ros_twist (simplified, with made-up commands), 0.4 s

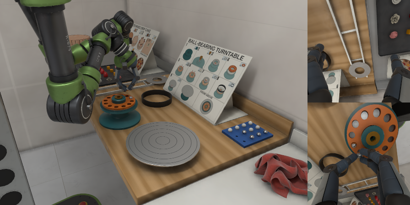R 380 -17 131, 0 -1 -100, -90 44 -1, 5, tips 0 -12 145, 12 10 146, -12 9 146. L 533 281 131, 0 -1 -100, 42 91 -1, 126, tips 0 86 139, 12 -85 140, -12 -85 140. Base. Camera -58 -837 522, 51 73 -45, 82 -57 0

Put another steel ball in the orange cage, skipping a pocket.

right_twist: {linear: {x: -0.022, y: 0.039, z: -0.022}, angular: {x: 0.00, y: 0.00, z: 0.10}}
right_gripper: {position: 0.000}
right_thumb: {thumb_x: 0.000, thumb_y: 0.000, thumb_z: 0.000}
right_index: {index_x: 0.000, index_y: 0.000, index_z: 0.000}
right_middle: {middle_x: 0.000, middle_y: 0.000, middle_z: 0.000}
left_twist: {linear: {x: 0.000, y: 0.001, z: 0.000}, angular: {x: 0.00, y: 0.00, z: 0.00}}
left_gripper: {position: 0.126}
left_thumb: {thumb_x: 0.000, thumb_y: 0.000, thumb_z: 0.000}
left_index: {index_x: 0.000, index_y: 0.000, index_z: 0.000}
left_middle: {middle_x: 0.000, middle_y: 0.000, middle_z: 0.000}
cmd_vel: {linear: {x: 0.000, y: 0.000}, angular: {z: 0.000}}
